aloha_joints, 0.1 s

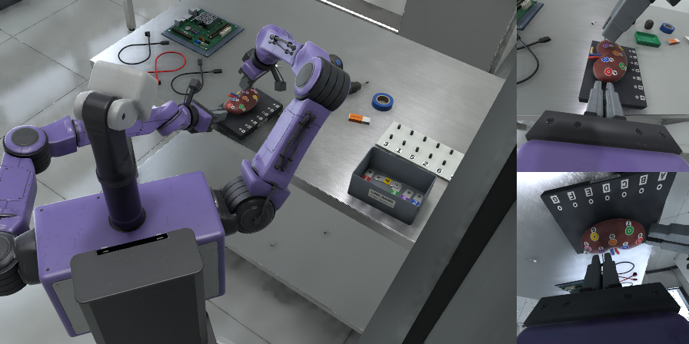R joints 165 37 -6 98 -6 -51 -28, 548 -398 888, 38 22 -90, -50 87 0, 9. L joints 91 -7 82 78 43 35 39, 499 -306 840, 41 -77 -50, -88 -47 0, 8. Torso joints 569. Camera -596 -8 1913, 61 -24 -76, -32 -95 4
[1.596, -0.125, 1.428, 1.356, 0.752, 0.614, 0.689, 0.09, 2.879, 0.650, -0.113, 1.713, -0.097, -0.882, -0.488, 0.09, 0.569]

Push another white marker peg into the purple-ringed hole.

[1.595, -0.130, 1.423, 1.349, 0.764, 0.614, 0.681, 0.10, 2.875, 0.654, -0.115, 1.711, -0.100, -0.880, -0.493, 0.00, 0.569]
